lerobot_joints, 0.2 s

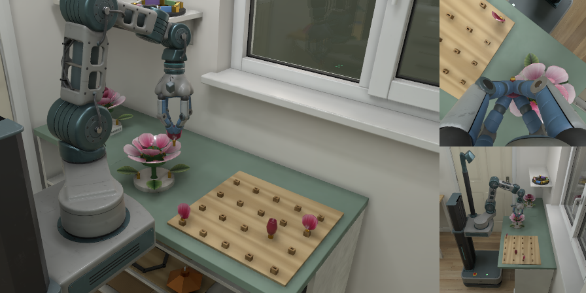R joints -57 54 5 113 19 69 -95, 439 97 227, -15 -12 -98, 16 98 -14, 3, tips 0 -9 158, 10 0 158, 0 13 157, -14 0 157. Torso joints 578. Base. Camera -416 -664 771, 73 51 -47, 59 -81 4
{"j1.pos": -56.8, "j2.pos": 54.4, "j3.pos": 5.4, "j4.pos": 113.3, "j5.pos": 18.7, "j6.pos": 69.1, "j7.pos": -94.8, "grip.pos": 2, "thumb_x.pos": 0.0, "thumb_y.pos": -8.7, "thumb_z.pos": 157.5, "index_x.pos": 9.7, "index_y.pos": 0.0, "index_z.pos": 157.6, "middle_x.pos": 0.0, "middle_y.pos": 13.4, "middle_z.pos": 156.7, "ring_x.pos": -13.6, "ring_y.pos": 0.0, "ring_z.pos": 157.1, "t1.pos": 578.0, "forward.pos": 0.0, "left.pos": 0.0, "turn_left.pos": 0.0}

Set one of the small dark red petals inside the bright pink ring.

{"j1.pos": -61.5, "j2.pos": 49.0, "j3.pos": 7.8, "j4.pos": 109.5, "j5.pos": 19.7, "j6.pos": 69.8, "j7.pos": -99.9, "grip.pos": 0, "thumb_x.pos": 0.0, "thumb_y.pos": 12.9, "thumb_z.pos": 143.2, "index_x.pos": -21.3, "index_y.pos": 0.0, "index_z.pos": 134.4, "middle_x.pos": 0.0, "middle_y.pos": -15.5, "middle_z.pos": 137.7, "ring_x.pos": 16.4, "ring_y.pos": -1.0, "ring_z.pos": 137.1, "t1.pos": 578.5, "forward.pos": 0.2, "left.pos": 0.0, "turn_left.pos": 0.0}
